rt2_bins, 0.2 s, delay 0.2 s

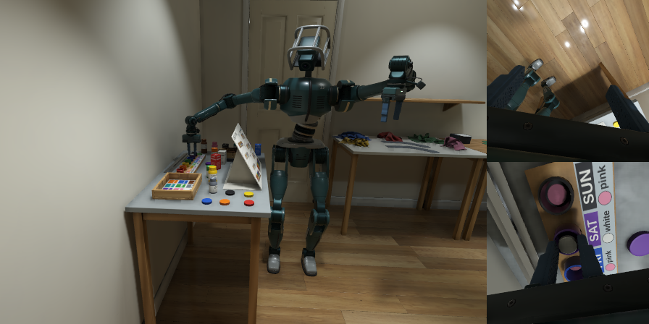R 33 -697 837, 1 0 -100, -2 100 0, 26. L 533 270 1161, 0 1 -100, 71 -71 0, 110. Base. Camera 1679 -251 1299, -95 -7 -29, -7 100 2

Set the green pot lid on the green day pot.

0 123 128 131 129 130 126 165 128 128 128 128 128 128 0 128 128 128
